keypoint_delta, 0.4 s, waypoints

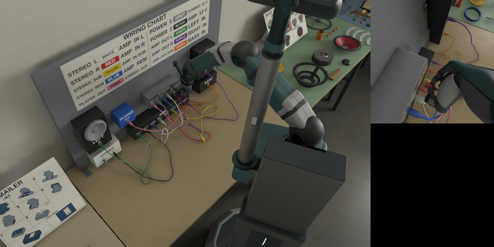R -57 1131 1126, -68 72 -12, 60 64 47, 1, tips 17 34 107, 19 55 108, 7 45 63. Base. Camera 1326, 0 77 64, 100 0 0

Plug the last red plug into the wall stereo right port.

R496500503504502503498496499t500505498i501494497m500500500 B500500500
